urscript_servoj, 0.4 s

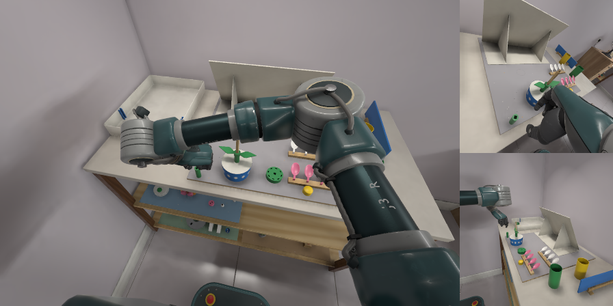R joints 93 -11 -100 96 -111 110 -23, 427 177 129, 13 12 -99, 65 -76 -1, 19, tips 15 23 124, 15 70 125, 7 43 74, -10 40 66, -21 39 59. Torso joints 662. Base. Camera 128 16 578, 62 13 -78, 21 -98 0
servoj([1.6296, -0.1856, -1.7410, 1.6816, -1.9374, 1.9126, -0.3938])
rq_move(205)
set_thumb([0.015, 0.023, 0.124])
set_index([0.015, 0.070, 0.125])
set_middle([0.007, 0.043, 0.074])
set_ring([-0.010, 0.040, 0.066])
set_little([-0.021, 0.039, 0.059])
set_torso([0.662])
set_base([0.000, 0.000, 0.0000])

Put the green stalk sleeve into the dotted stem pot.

servoj([1.5855, -0.0987, -1.7895, 1.7341, -2.1656, 1.6682, -0.7597])
set_middle([0.007, 0.043, 0.073])
set_little([-0.021, 0.038, 0.059])
set_torso([0.664])
